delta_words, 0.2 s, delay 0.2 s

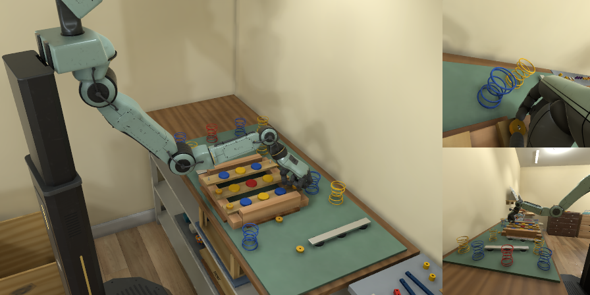R 294 1051 1394, 1 100 0, 93 0 -37, 9, tips 18 36 128, 24 76 131, 8 53 77, -13 50 69. Camera 1112, 0 52 85, 100 1 0

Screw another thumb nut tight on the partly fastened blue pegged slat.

R left 1 near 1 cw 18 close 9t507516493i503483492m500502499r500502499
